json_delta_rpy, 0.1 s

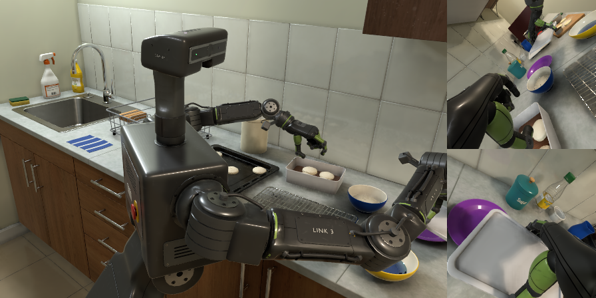R 716 -175 1008, 2 2 -100, 100 5 2, 96, tips 16 -26 115, 22 120 115, 4 120 117, -12 120 114, -28 112 97. L 596 244 1038, 32 -26 -91, -52 75 -40, 37, tips 15 -11 114, 15 -83 115, 6 -44 74, -10 -40 66, -22 -39 59. Base. Camera -169 -732 1575, 36 84 -40, 92 -39 3

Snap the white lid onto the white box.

{"base": {"forward": 0.0, "left": 0.0, "turn_left": 1.9}}
